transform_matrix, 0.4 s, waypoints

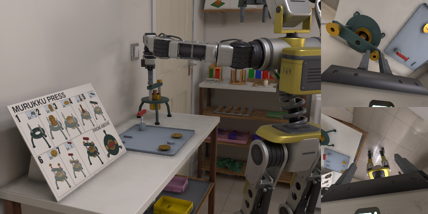R 401 -44 504, 0 0 -100, 0 -100 0, 110. L 498 453 206, 0 0 -100, -96 29 0, 26. Base. Camera -1138 888 486, 93 -28 -23, -29 -96 0
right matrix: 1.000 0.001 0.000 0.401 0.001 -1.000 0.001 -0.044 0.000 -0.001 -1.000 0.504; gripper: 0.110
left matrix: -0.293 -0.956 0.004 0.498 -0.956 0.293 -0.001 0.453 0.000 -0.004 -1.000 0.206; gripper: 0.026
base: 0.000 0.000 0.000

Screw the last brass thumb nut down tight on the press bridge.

right matrix: 1.000 0.000 0.000 0.401 0.000 -1.000 0.001 -0.044 0.000 -0.001 -1.000 0.504
left matrix: -0.929 -0.369 0.002 0.498 -0.369 0.929 -0.004 0.453 -0.001 -0.004 -1.000 0.206; gripper: 0.000
